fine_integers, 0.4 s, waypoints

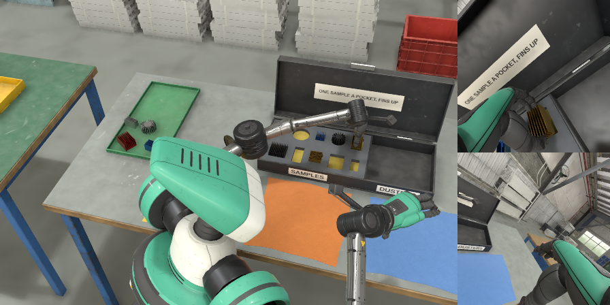R 499 -250 315, 43 0 -90, 90 0 43, 96, tips 15 -12 123, 21 106 124, 4 106 125, -13 107 122, -28 104 102. L 771 186 86, -1 1 -100, -74 -67 0, 53, tips 15 -12 124, 24 -80 125, 6 -80 125, -10 -43 56, -22 -42 51. Base. Camera -150 -657 1253, 32 62 -71, 86 -50 -6
49868,-24987,31541,19814,19749,4484,9600,1495,-1205,12306,2111,10566,12423,395,10634,12532,-1255,10669,12162,-2815,10436,10223,77055,18577,8571,-28710,12677,234,5274,1492,-1207,12448,2410,-7973,12539,610,-7990,12538,-979,-4297,5614,-2180,-4217,5092,0,0,0

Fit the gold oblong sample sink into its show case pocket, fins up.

49842,-24980,31548,19811,19747,4485,9600,1495,-1204,12306,2111,10566,12424,395,10634,12532,-1255,10669,12162,-2815,10436,10223,77189,18524,8422,-28719,12535,331,3793,1637,-3179,12222,2333,-6983,12437,585,-6935,12301,-990,-4321,5609,-2146,-4218,5082,9,-7,-1
